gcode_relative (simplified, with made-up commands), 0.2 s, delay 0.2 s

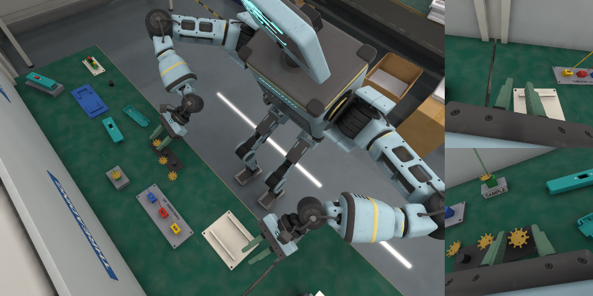R 553 -225 828, 80 -9 -59, -13 -99 -2, 47. L 586 310 922, 81 -16 -57, -20 -98 0, 24. Base. Camera 768 334 1702, -38 -37 -85, -75 66 6

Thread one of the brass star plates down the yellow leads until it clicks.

T1 G91 G1 X0.2 Y0.1 Z0.2 A-0.1 B-0.4 C0.7 S47.2
